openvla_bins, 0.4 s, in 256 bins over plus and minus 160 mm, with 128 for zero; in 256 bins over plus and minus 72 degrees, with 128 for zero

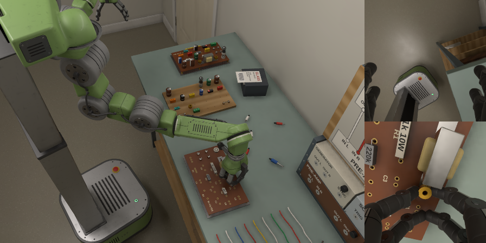R 194 217 1217, 5 68 73, 79 -47 38, 11, tips 18 -13 146, 18 14 146, -18 6 143, -18 -5 143. L -360 -541 1652, 0 63 78, 100 2 -2, 126, tips 18 74 147, 18 -74 147, -18 -74 147, -18 74 147. Base. Camera 1124, -1 -63 -77

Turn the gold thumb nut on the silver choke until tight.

117 129 127 129 180 190 1 128 120 133 128 142 136 128 137 134 128 119 134 128 128 128 128 128 128 255 128 128 128 128 128 128 128 128 128 128 128 128 128 128 128
